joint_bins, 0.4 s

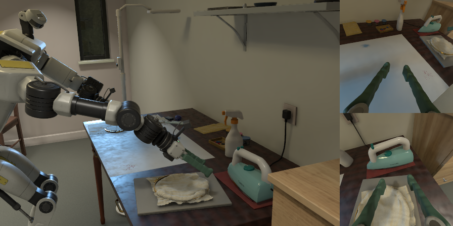R joints 90 71 -68 63 -28 2 -98, 738 -733 868, 76 -4 -64, -6 -100 0, 66. L joints 84 1 -76 104 -42 -79 -78, 557 -162 882, 71 -38 -60, -47 -88 0, 40. Torso joints 375. Camera 334 -1779 1379, 25 93 -27, 96 -27 -3

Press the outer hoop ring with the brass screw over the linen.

130 78 121 46 143 151 108 136 128 128 128 129 128 127 128 83 128
